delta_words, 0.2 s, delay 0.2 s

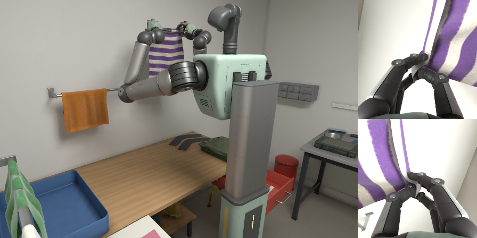R 13 -146 1489, -58 -30 76, 19 -95 -24, 0, tips 0 -2 143, 23 -9 142, 0 11 149, -23 -12 140. L -162 -146 1406, -22 -31 93, -7 95 30, 0, tips 0 -2 141, 23 12 141, 0 -13 151, -23 10 140. Base. Camera 1550, 0 30 95, 100 -1 0

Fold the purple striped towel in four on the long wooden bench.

R right 0t500523484i500495497m500476489r500500500 L right 0 tipaway 0t500481487i500503499m500527488 B500500500
